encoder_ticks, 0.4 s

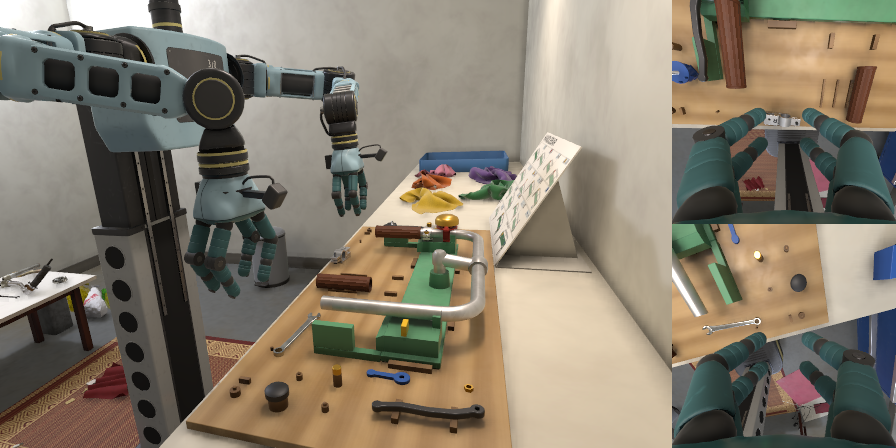R joints 84 85 -98 114 -96 78 -44, 395 -383 162, 0 0 -100, -28 -96 0, 36, tips 19 -26 131, 19 26 131, -19 26 131, -19 -26 131. L joints 83 33 -99 109 -104 79 -11, 423 73 147, 7 0 -100, 1 -100 1, 37, tips 19 27 131, 19 -26 131, -19 -27 131, -19 27 131. Torso joints 748. Base. Camera 679 -824 364, -30 92 -26, 95 30 -6
3006,3014,937,3347,956,2935,1549,36,19,-26,131,19,26,131,-19,26,131,-19,-26,131,2994,2419,922,3287,867,2944,1920,37,19,27,131,19,-26,131,-19,-27,131,-19,27,131,748,0,0,2048

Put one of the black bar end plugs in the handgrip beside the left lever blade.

3006,3015,937,3348,956,2935,1549,36,19,-26,131,19,26,131,-19,26,131,-19,-27,131,2958,2538,936,3331,811,2904,2190,40,19,28,131,19,-28,131,-19,-28,131,-19,28,132,748,0,0,2048
